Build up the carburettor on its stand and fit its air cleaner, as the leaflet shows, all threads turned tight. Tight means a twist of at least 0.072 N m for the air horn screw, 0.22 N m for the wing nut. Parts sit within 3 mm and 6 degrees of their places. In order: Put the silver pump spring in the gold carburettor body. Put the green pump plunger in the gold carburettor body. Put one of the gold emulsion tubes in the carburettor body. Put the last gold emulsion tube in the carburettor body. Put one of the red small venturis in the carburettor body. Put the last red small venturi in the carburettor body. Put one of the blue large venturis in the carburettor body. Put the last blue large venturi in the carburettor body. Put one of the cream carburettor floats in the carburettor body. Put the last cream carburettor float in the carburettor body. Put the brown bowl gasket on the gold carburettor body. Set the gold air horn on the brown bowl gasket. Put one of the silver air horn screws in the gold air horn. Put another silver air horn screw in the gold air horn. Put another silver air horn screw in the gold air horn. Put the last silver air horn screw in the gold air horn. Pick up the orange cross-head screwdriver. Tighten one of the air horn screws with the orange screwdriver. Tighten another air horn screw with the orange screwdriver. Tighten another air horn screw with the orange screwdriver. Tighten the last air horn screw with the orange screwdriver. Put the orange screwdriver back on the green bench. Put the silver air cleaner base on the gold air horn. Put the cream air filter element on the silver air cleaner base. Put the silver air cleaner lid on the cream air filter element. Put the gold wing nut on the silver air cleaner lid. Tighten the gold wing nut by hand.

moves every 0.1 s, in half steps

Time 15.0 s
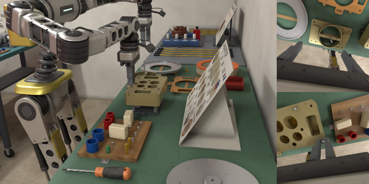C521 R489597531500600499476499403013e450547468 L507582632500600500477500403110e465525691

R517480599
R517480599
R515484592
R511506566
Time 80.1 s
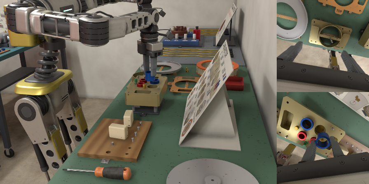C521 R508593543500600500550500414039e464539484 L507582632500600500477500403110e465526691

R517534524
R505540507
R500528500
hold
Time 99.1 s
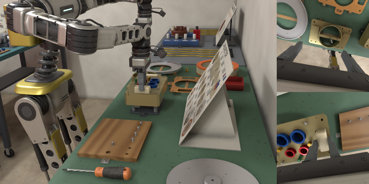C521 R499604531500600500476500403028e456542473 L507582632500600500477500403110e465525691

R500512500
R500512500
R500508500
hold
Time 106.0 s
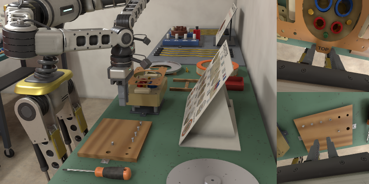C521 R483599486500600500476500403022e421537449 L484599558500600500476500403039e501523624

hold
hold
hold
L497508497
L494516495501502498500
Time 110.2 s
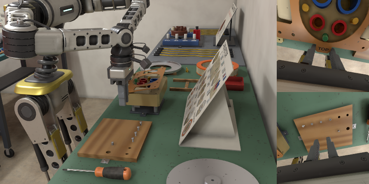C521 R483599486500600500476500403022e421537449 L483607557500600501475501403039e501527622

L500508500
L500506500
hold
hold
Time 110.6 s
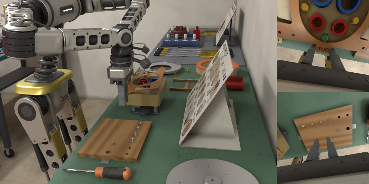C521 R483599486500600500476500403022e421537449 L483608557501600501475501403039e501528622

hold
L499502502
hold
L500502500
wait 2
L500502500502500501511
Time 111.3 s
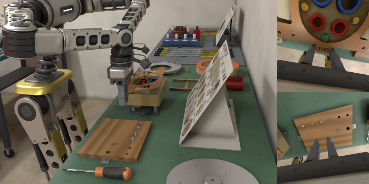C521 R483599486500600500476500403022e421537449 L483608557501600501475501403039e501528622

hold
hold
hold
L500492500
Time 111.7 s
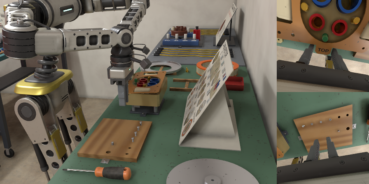C521 R483599486500600500476500403022e421537449 L483608557500600501475501403050e501528621

L500466500
L504446508498494499500
L510452532500478500500
L516468557500462500496
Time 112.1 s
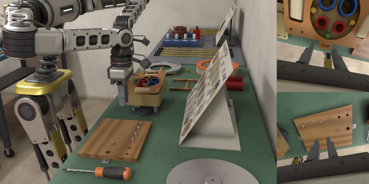C521 R483599486500600500476500403022e421537449 L484599560500600501483501402050e501523626

L522490575500448500500e495486579
L526508586500440500495e489492589
L527514587500438500500
L527512587500438500500
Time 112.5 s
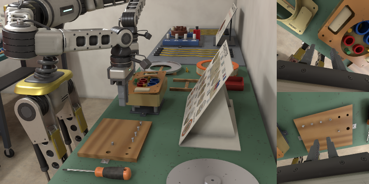C521 R483599486500600500476500403022e421538449 L489599578500600501526501403044e498521645

L527512590500438500500
L526514588500440500496
L527514587500440500500
L527514587500438500500
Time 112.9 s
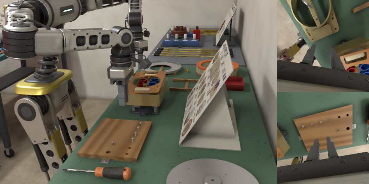C521 R483599486500600500476500403022e421537449 L495602598500600500567500426040e490524666

L526514588500438500500e449506572
L526514586500440500496
L525520580501442498500
L521530569501452498500
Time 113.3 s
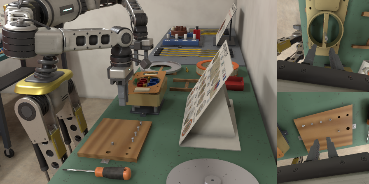C521 R483599486500600500476500403022e421537449 L500606617500600500594500465036e478526681

L512542539500474500500
L503544513
L500526500
hold
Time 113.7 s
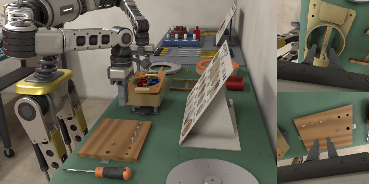C521 R483599486500600500476500403022e421537449 L502614622500600500597500476036e476530683

hold
hold
hold
L508514496
L515528494
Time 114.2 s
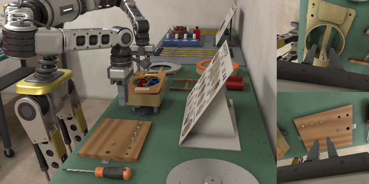C521 R483599486500600500476500403022e421537449 L503615621500600500597500476036e477530682

L511534496
L504532498
L500520500
hold
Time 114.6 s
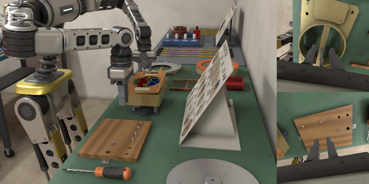C521 R483599486500600500476500403022e421537449 L504621621500600500597500476036e479532680

hold
L499500502500502500464
hold
L500500500
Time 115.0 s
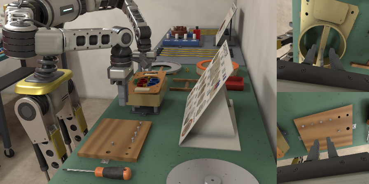C521 R483599486500600500476500403022e421537449 L504621621500600500597500475036e479532680

hold
hold
hold
hold
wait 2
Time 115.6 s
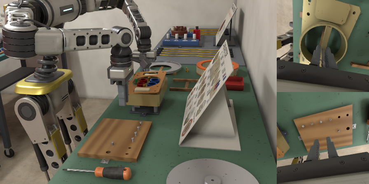C521 R483599486500600500476500403022e421537449 L504621621500600500597500475014e479532680

hold
L503486500
L501470498
L498448499
L500426497e485472511
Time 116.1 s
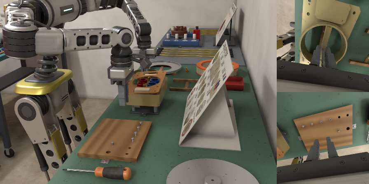C521 R483599486500600500476500403022e421537449 L504615621500600500597500475014e478530681

L501408493e487468510
L500402482e496468499
L498416452
L498436421
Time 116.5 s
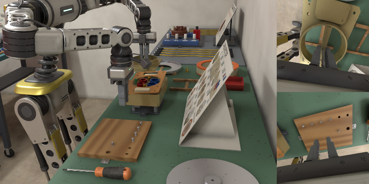C521 R483599486500600500476500403022e421537449 L504596616500600500597500475014e478523681

L499454403
L498466398500498500500
L497472397e554476409
L495470395e546474403
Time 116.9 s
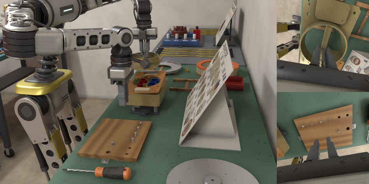C521 R483599486500600500476500403022e421537449 L504589594499600500597501476014e491518663

L498470395e536474405
L498470395
L497470397
L496472398
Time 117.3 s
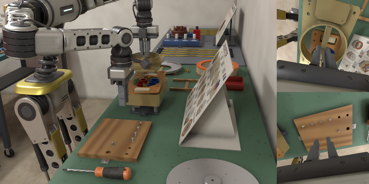C521 R483599486500600500476500403022e421537449 L503583570500600500597500476014e498514641

L497478402
L499490416
L499516448
L501540477
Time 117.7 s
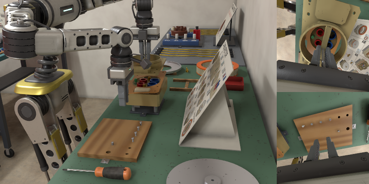C521 R483599486500600500476500403022e421537449 L503582552500600500597500476014e499515623

L501548496
L500542500
L499522502
hold
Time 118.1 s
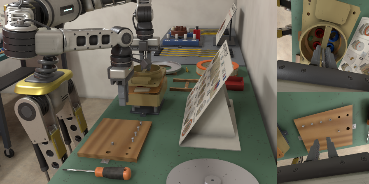C521 R483599486500600500476500403022e421537449 L503592552500600500597500476014e500519622

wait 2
L500496500
hold
L500498500
L500502500
L500506500
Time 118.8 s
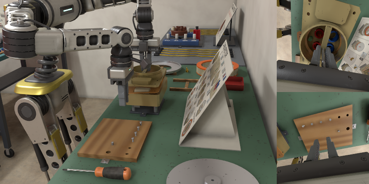C521 R483599486500600500476500403022e421537449 L503592552500600500597500476014e500520622

L500508500
L500508500
L499506502e500498497
L500506500e500498497
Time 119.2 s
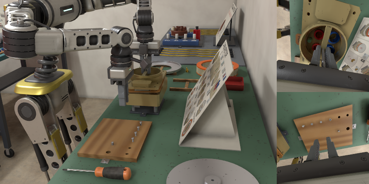C521 R483599486500600500476500403022e421537449 L503595552500600500597500476014e500521621

L498506499e500500497
L498508499
L499510502
L499514502
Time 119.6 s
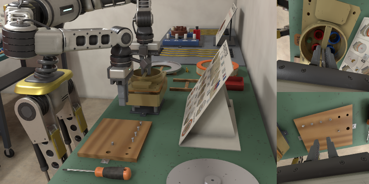C521 R483599486500600500476500403022e421537449 L503596552500600500597500476014e500521621

L500496500500500500500
hold
hold
hold
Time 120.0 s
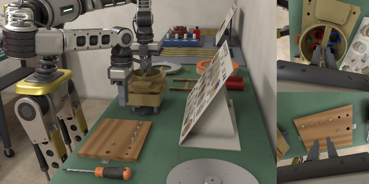C521 R483599486500600500476500403022e421537449 L503596552500600500597500476014e500521621

hold
hold
hold
L499494502500500503500
L499492502
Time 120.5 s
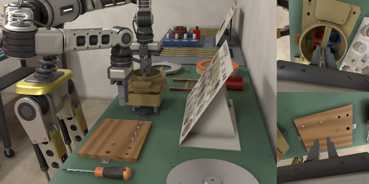C521 R483599486500600500476500403022e421537449 L503596552500600500597500476014e500521621

hold
L502494501
L502500501
L502504501
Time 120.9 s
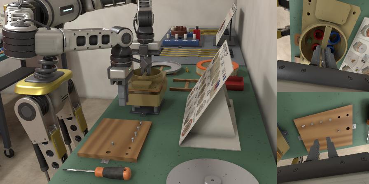C521 R483599486500600500476500403022e421537449 L503596552499600500597501476014e500521621

hold
L500502500
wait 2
L500504500
L500508500
L500512500
L500518500
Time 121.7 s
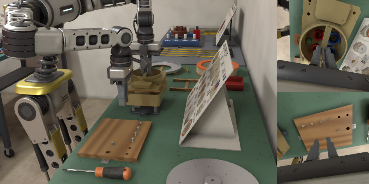C521 R483599486500600500476500403022e421537449 L504596552500600500597501476014e500521621

L499520502
L500496500
hold
L501496498
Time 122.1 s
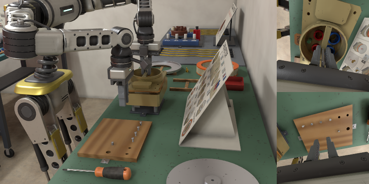C521 R483600486500600500476500403022e421537449 L504596552499600500597501476014e500521622

hold
hold
hold
hold
L500492500498500499500
